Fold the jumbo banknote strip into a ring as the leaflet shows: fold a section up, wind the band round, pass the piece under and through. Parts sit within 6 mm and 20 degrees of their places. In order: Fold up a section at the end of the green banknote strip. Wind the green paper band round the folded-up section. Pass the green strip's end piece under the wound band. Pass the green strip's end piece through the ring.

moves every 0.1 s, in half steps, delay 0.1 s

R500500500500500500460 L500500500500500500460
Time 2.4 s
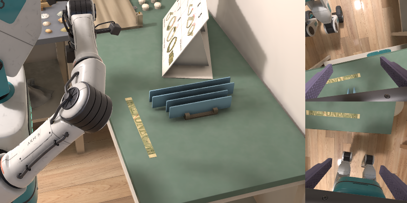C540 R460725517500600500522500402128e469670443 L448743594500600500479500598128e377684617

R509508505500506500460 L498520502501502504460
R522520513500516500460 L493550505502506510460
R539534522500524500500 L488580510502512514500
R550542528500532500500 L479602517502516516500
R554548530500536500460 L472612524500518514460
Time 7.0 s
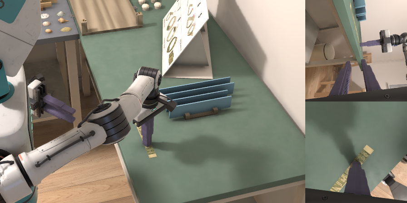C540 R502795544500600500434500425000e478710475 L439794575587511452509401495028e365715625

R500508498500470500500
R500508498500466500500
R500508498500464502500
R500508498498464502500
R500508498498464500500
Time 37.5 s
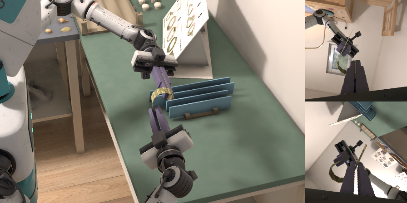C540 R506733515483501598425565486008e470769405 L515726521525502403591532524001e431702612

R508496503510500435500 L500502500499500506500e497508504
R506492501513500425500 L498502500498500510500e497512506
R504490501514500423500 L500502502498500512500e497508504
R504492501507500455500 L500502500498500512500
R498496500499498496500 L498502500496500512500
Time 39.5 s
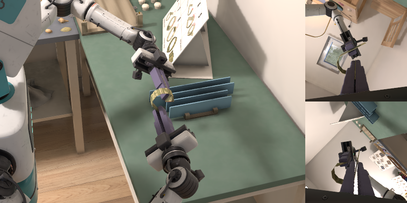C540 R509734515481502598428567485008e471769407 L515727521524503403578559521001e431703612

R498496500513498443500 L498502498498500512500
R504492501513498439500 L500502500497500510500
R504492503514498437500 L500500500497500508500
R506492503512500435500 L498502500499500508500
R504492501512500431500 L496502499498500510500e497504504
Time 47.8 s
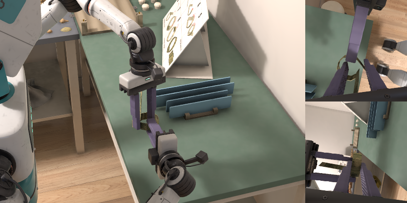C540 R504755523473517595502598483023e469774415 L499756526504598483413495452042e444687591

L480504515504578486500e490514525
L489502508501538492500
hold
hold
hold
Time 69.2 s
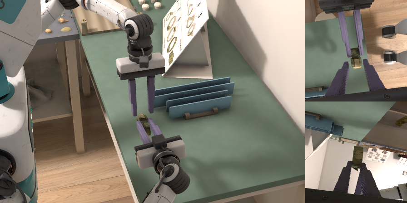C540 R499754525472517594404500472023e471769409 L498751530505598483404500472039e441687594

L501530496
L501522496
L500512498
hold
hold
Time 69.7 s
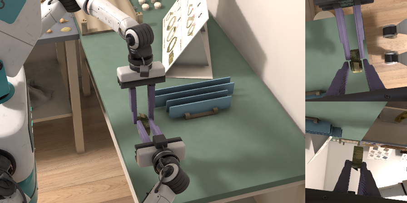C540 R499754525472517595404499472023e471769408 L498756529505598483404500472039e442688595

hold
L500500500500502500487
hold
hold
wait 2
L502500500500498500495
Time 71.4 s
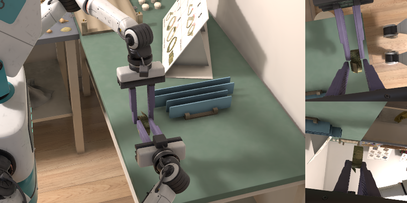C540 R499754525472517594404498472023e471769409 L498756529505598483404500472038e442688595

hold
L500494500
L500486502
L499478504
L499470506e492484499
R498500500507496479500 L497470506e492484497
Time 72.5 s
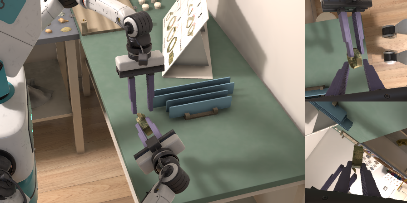C540 R498755525471517594424556466023e470772411 L497748531505598483404500472038e440685594

R496502497520488434500 L498506500
R498502500525484415500 L500512498
R498504500526482407500 L500516498
R498506498525482415500 L501516496
R500504500519488438500 L501518496
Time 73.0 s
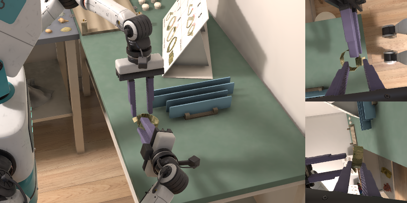C540 R498756524471518594491597478023e468775414 L497751530505598483404500472038e440686595

R500502500508496471500 L503524496
R500500500 L503528496
L505530495
L499524494
L487516494
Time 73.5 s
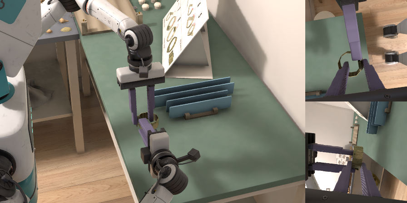C540 R498756525472519594504598482023e468776414 L498758529505598483404500472038e442689595

L483508493
hold
hold
hold
L500500500500500502462
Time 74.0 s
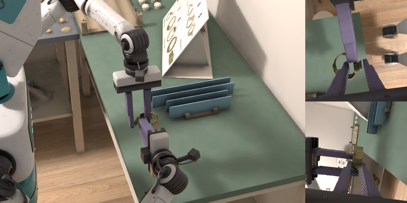C540 R498756525472519594503598482023e468776414 L495759528505598483404500472038e441689595

hold
L500500500500500500500
hold
hold
R500500500
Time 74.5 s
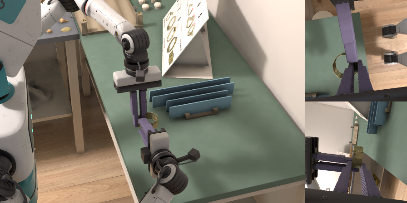C540 R498756525472519594503598482023e468776414 L495759528505598483404500472007e442689595

hold
hold
hold
hold
R500500500500500500510
R500500500500500500506
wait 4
R502500498502498498500
R505498495502496498500
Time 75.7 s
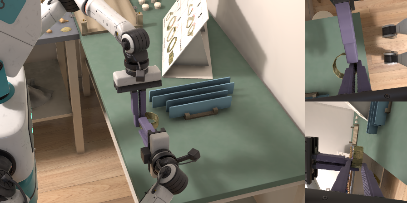C540 R498756525472519594504598482029e468776415 L495759528505598483404500472006e442689595

R507498493502496498500
hold
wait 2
R500500500500500500490
hold
hold
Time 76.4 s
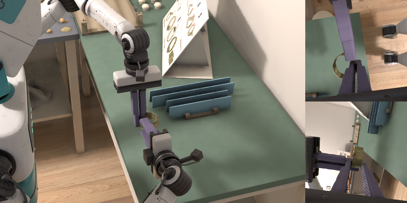C540 R499756524470517594505598483029e468776415 L495759528505598483404500472006e442689595

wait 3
R500500500500500500494
hold
hold
R497500504500502500500
R497502508
R497502508500502500500
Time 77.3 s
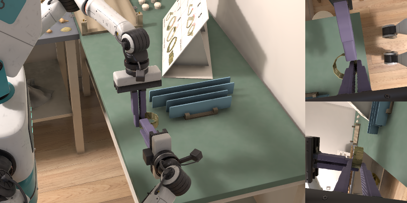C540 R498756524471517594505598483023e468776415 L495759528505598483404500472006e442689595

R497502508500504500500
hold
hold
R502500500500504498500
R500500500500506498500
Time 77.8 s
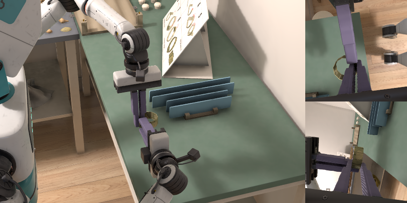C540 R498756525473518595505598483023e467777415 L495759528505598483404500472006e442689595

hold
R500500498500502500500
hold
R500500500
R500500502500500500521
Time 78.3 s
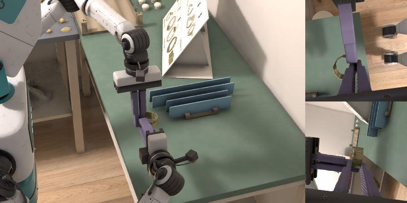C540 R498756525476518595505598483023e466777414 L495759528505598483404500472006e442689595

hold
hold
hold
hold
hold
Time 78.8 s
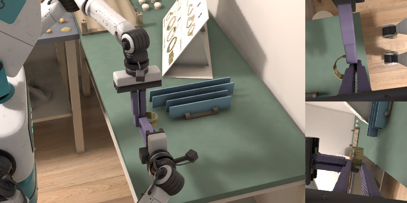C540 R498756525476518595505598483044e466777414 L495759528505598483404500472006e442689595

hold
hold
R501500496
R505496479
R509490457 L500504500
R512478433 L502518500506500503500
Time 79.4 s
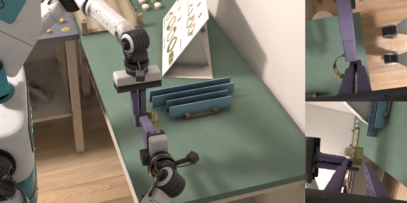C540 R499755520476518595505598483044e466776411 L495759528505598483404500472006e442689595

R516466409 L506540503513500506500
R514444381 L509570505519502507500e535508459
R509424364 L509594505521502507500
R501414371 L504604503516500504500
R495416388 L504600503508500501500
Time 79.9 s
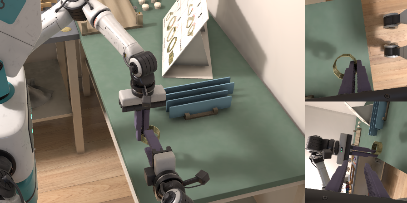C540 R502739489476518596505598483044e463767393 L497780529498600498404498472006e451694586

R492430418 L502578502
R494450446 L500552500
R496474473 L500530498
L500516500
hold
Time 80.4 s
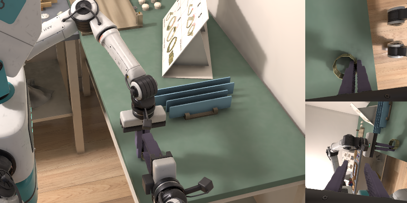C540 R501727475476518595505598483044e463761387 L497793529498600499404498473006e454700585

L500502500
R500500500
hold
L500500500500500500514
hold
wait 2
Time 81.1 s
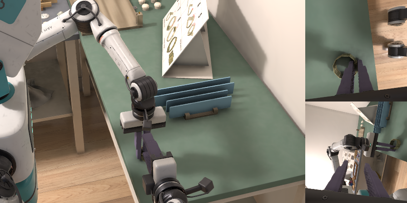C540 R501727475476518595505598483044e463761387 L497794529499600499404498473020e454700585

L500496500
L500486500
L500470500
L500448500
L500428500e486462498
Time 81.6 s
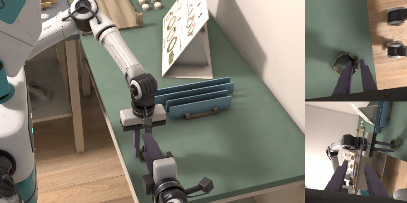C540 R501727475476518595505598483044e463761387 L497789529499600499404498473020e453697585

L500416500
L500414500
L500430500
L500450500
L500474500
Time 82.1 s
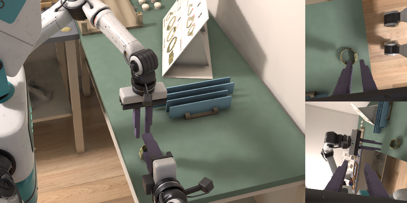C540 R501727475476518595505598483044e463761387 L497768529499600499404498473020e449689585

hold
hold
hold
hold
hold
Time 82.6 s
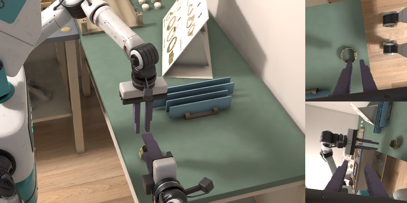C540 R501727475476518595505598483044e463761387 L497766529499600499404498473020e448688585

hold
hold
hold
hold
hold
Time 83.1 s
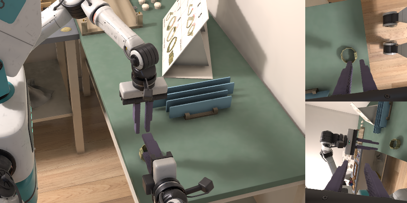C540 R501727475476518595505598483044e463761387 L497766529499600499404498473020e448688585

done
